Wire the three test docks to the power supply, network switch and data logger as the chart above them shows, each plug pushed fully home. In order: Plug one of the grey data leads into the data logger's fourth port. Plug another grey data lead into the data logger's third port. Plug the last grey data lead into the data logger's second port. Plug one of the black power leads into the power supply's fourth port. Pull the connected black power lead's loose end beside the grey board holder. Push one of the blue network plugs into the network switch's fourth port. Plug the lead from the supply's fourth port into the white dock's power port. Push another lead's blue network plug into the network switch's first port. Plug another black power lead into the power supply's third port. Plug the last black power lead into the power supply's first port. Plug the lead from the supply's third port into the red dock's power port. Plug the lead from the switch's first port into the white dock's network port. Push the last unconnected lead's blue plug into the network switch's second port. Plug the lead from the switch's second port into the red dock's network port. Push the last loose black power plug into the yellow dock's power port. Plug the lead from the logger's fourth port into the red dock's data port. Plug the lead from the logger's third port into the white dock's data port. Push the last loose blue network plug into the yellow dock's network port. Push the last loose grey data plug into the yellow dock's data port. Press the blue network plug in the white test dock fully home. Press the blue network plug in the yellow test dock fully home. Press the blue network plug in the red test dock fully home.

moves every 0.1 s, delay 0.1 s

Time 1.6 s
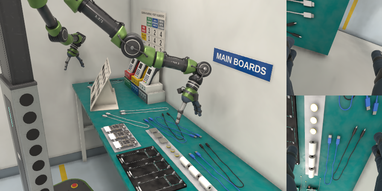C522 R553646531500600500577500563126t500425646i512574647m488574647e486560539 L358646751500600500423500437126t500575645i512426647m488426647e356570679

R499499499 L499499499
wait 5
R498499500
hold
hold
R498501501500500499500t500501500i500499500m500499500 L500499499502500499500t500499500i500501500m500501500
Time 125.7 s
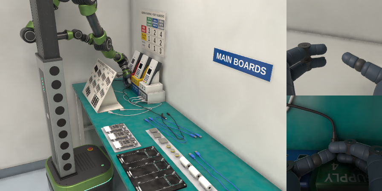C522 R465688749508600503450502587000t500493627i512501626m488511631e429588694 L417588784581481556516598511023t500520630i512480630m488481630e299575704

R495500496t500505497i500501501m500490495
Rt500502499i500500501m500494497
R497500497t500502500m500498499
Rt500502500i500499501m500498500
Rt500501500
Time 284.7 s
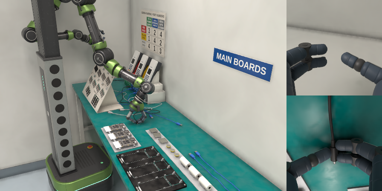C522 R488692602500600500595500531006t500487629i512511630m488510630e436599642 L416590793582481555516598511021t500519629i512481630m488482631e296576713

R499480500
R499475500
R499473501
R499474501
R500479501
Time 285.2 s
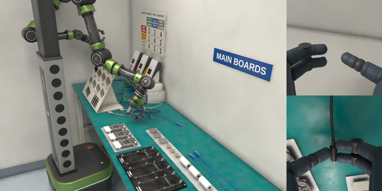C522 R488684602500600500595500531007t500487630i512510630m488510630e432600644 L416590793582481555516598511021t500519629i512481630m488482631e296576713

R500487500
hold
R499498500
hold
hold
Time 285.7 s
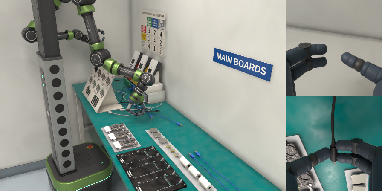C522 R488679602500600500595500531007t500487629i512510630m488510630e431600645 L416590793582481555516598511021t500519629i512481630m488482631e296576713

hold
hold
R499499501
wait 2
R499499501
R500492501499496499500t500504498
R501473500498486497500
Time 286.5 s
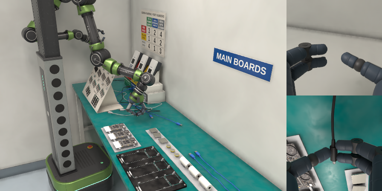C522 R488679602500600500595500531007t500487629i512510630m488510630e431600645 L416590793582481555516598511021t500519629i512481630m488482631e296576713

R503451500496476496500
R504434499495468496500i500497498
R504425500494465497500m500497499
R505422500494462497500t500504498i500496498
R505420500493460496500m500496499
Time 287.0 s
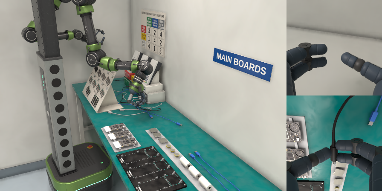C522 R490660601506600496580498560006t500487629i512511630m488510630e422602650 L416590793581481555516598511021t500519629i512481630m488482631e296576713

R506421501493458493500
R506421501493456490500t500505497
R506422501493453486500m500497498
R506423501494452483500
R506424501497452479500
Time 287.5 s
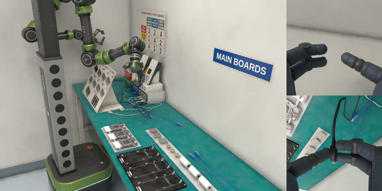C522 R493628602520598495531499595005t500488629i512510630m488510631e413603654 L416590793581481555516598511021t500519629i512481630m488482631e296576713

R506425500500453476500
R506424499503455475500
R506422498506458475500
R506421498508463476500
R505421498510468478500
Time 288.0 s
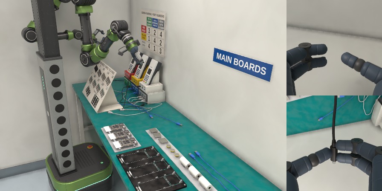C522 R496596603547586519465499594005t500488629i512511630m488510630e414603652 L415590793582481555516598511021t500519629i512481630m488482631e296576713

R504422498512473481500
R502422499513476483500
R501421499514479485500
R500421500514482486500t500503499i500495497
R500421501515483487500
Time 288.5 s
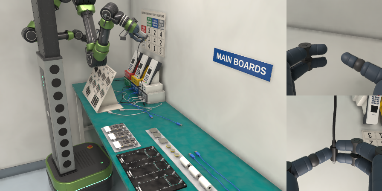C522 R498563602555566552431500573005t500488628i512511631m488510630e429597627 L416590792582481555516598511021t500519629i512481630m488482631e296576713

R500422503515484487500
R499422505516484488500
R496435511514484490500
R490467523510484494500
R486504534503485498500
